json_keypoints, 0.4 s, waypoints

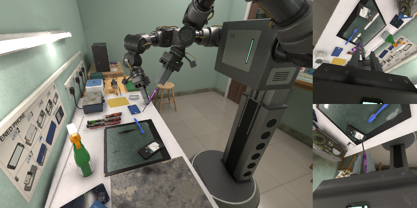R 582 29 202, -27 46 -85, -32 -87 -37, 11. L 520 54 307, 51 5 -86, 66 62 42, 30. Camera 636 651 521, -14 -87 -48, -99 16 0
{"right": {"points": [614.9, -25.7, 303.5, 587.4, 42.6, 207.5, 577.5, 15.6, 196.1]}, "left": {"points": [459.3, 47.9, 410.1, 536.8, 69.5, 317.5, 503.7, 38.2, 296.2]}}

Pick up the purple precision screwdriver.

{"right": {"points": [626.6, -12.7, 303.3, 599.8, 54.2, 206.4, 587.5, 31.1, 197.8]}, "left": {"points": [474.3, 39.6, 387.6, 551.2, 61.0, 294.6, 519.6, 27.5, 274.3]}}
